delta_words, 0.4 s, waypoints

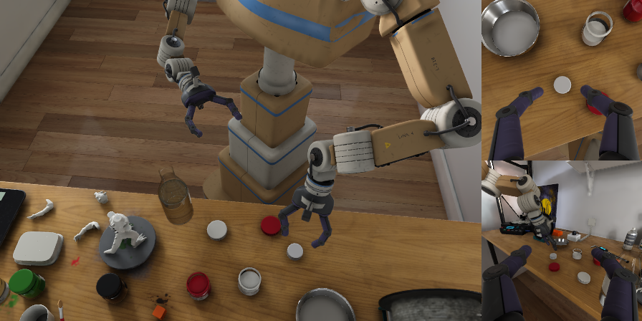R -59 662 577, 50 0 -87, -87 0 -50, 95, tips 0 -56 146, 0 55 146. L 144 800 332, -16 91 -39, -92 0 39, 58, tips 0 38 146, 0 -37 147. Camera 882, 0 82 57, 100 0 0

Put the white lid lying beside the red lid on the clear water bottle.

R up 1 away 1 open 1t500500501i500500500 L down 1 away 1 close 1t500499500i500502500
